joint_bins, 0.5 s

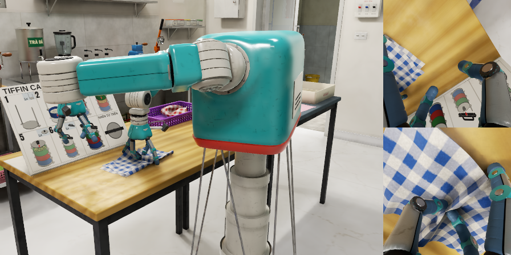R joints 85 15 -94 87 84 -69 14, 386 18 11, 0 -1 -100, 24 97 -1, 0, tips 0 -8 119, 75 0 122, 0 5 119, -84 0 118. L joints 75 49 -68 90 -95 88 133, 506 207 127, 0 -1 -100, 21 98 -1, 45, tips 0 30 123, 96 0 109, 0 -29 123, -92 0 112. Torso joints 426. Base. Camera -223 1017 469, 37 -88 -29, -92 -39 0

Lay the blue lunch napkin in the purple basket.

152 143 147 149 151 109 132 0 128 129 128 128 128 128 128 126 128 128 128 128 128 128 128 128 128 128 128 92 128 128 128 128 128 128 128 128 128 128 128 128 128 128 128 128
